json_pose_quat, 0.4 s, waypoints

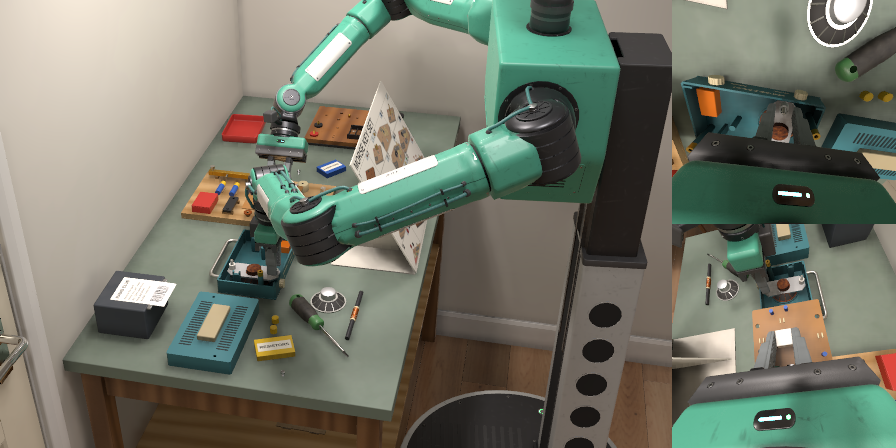R 597 -162 132, 7 70 -71, 99 -11 0, 23. L 576 16 48, 0 0 -100, 11 99 0, 25. Base. Camera 278 1639 1245, 8 -83 -55, -100 -10 0
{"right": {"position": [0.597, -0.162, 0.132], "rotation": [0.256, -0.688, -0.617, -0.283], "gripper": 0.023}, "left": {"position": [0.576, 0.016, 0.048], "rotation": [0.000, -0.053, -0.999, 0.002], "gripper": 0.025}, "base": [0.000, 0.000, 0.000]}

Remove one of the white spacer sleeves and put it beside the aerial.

{"right": {"rotation": [0.253, -0.691, -0.615, -0.283], "gripper": 0.000}, "left": {"position": [0.576, 0.016, 0.039]}, "base": [0.000, 0.000, -0.001]}
